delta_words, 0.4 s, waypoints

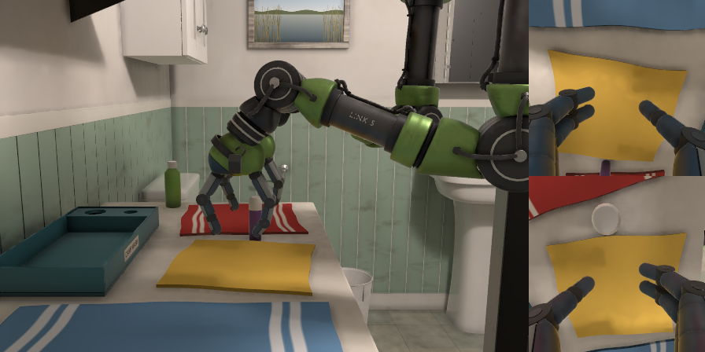R -24 222 965, 0 100 0, 99 0 -13, 52, tips 0 -35 145, 12 34 146, -12 34 146. L -45 220 795, 0 100 0, -100 0 8, 51, tips 0 35 146, 12 -34 146, -12 -34 146. Base. Camera 318, 0 17 99, 100 0 0

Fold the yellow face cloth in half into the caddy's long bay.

R down 39 away 2 open 1t500500500i500500500m500500500 L left 1 down 40 near 2 tipaway 0 open 1t500500500i500500500m500500500 B500500500
